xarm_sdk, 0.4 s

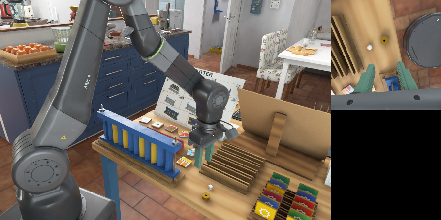R 367 -321 945, 0 1 -100, -92 38 0, 40. Base. Camera -245 -451 1429, 82 35 -45, 41 -91 3
arm.set_servo_cartesian([366.9, -320.9, 944.5, 179.8, 0.2, -112.6])
arm.set_gripper_position(310)
base.move(0.0, 0.0, 0.0)

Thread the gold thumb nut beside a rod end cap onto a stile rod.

arm.set_servo_cartesian([359.8, -345.7, 859.0, 179.7, -0.1, -117.9])
base.move(-0.1, 0.0, 0.0)
